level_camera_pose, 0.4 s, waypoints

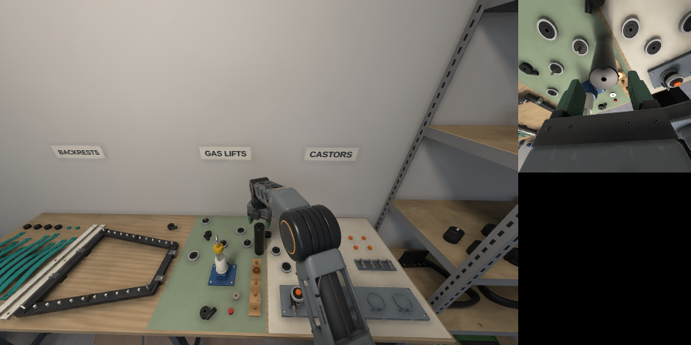R 3 567 559, 0 100 0, 91 0 -40, 68. Base. Camera 766, 0 49 87, 100 0 0
R501642390500600500591500460068 B500500500

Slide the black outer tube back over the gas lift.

R500652390500600500591500460068
